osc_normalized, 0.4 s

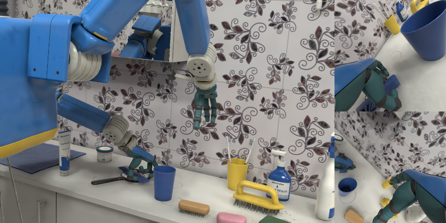R 430 -436 281, 0 0 -100, 100 0 0, 96, tips 15 -12 123, 21 106 124, 4 106 125. L 531 -196 14, 0 0 -100, -83 55 0, 28, tips 16 -16 107, 16 -76 108, 6 -44 74. Camera -741 -814 563, 90 38 -20, 40 -91 6

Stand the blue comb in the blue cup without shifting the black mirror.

[0.000, 0.000, 0.000, 0.000, 0.000, 0.000, -1.00, 0.000, 0.000, 0.000, 0.000, 0.000, 0.000, 0.000, 0.000, 0.000, 0.000, 0.001, -0.020, 0.000, 0.000, 0.000, 0.61, 0.004, -0.040, -0.001, 0.006, 0.045, 0.003, 0.000, 0.000, 0.000]
